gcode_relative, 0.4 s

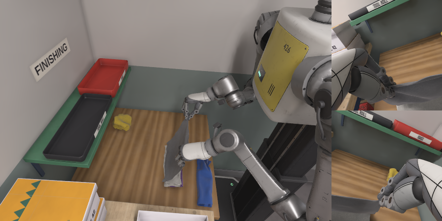R 357 -101 256, 21 19 -96, 96 -23 16, 0, tips 18 45 135, 26 54 136, 6 51 134, -11 51 131. L 375 103 204, 21 -19 -96, -96 -23 -16, 0, tips 17 -42 135, 27 -53 135, 6 -53 136, -11 -51 132. Base. Camera 437 574 885, 3 -75 -66, -100 -8 4

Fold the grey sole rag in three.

T1 G91 G1 X-4.6 Y0.2 Z-5.8 A-0.3 B0.4 C-0.5 S0.0
T2 G91 G1 X-4.0 Y-0.4 Z-5.7
